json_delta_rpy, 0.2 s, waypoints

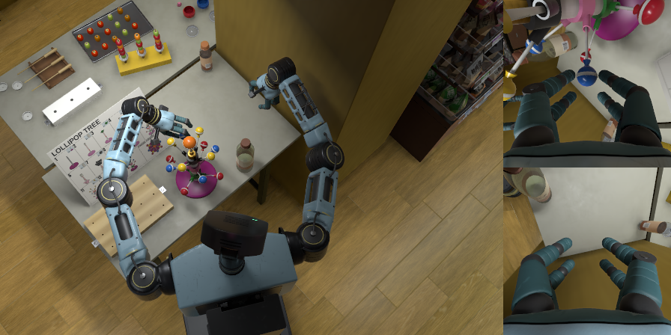R 641 -237 271, 17 22 -96, 90 36 24, 40, tips 18 -28 131, 19 28 131, -19 27 131, -19 -28 131. L 605 50 209, -11 -60 -79, 41 70 -58, 31, tips 19 23 132, 19 -24 131, -19 -24 131, -19 24 131. Base. Camera -233 55 1897, 36 -11 -93, -24 -97 3

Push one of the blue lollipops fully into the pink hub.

{"right": {"position": {"x": 0.1, "y": 0.0, "z": 0.0}, "thumb": {"thumb_x": -0.4, "thumb_y": -0.8, "thumb_z": -0.5}, "index": {"index_x": 0.0, "index_y": -0.1, "index_z": -0.1}, "middle": {"middle_x": 0.0, "middle_y": -0.5, "middle_z": 0.3}, "ring": {"ring_x": 0.0, "ring_y": 0.2, "ring_z": 0.1}}, "left": {"position": {"x": 0.0, "y": -0.2, "z": 0.0}, "grip": 0.08, "thumb": {"thumb_x": 0.0, "thumb_y": -7.4, "thumb_z": -0.2}, "index": {"index_x": 0.0, "index_y": 8.7, "index_z": -0.2}, "middle": {"middle_x": 0.0, "middle_y": 9.3, "middle_z": -1.1}, "ring": {"ring_x": 0.0, "ring_y": -8.8, "ring_z": -1.1}}, "base": {"forward": 0.0, "left": 0.1, "turn_left": 0.0}}
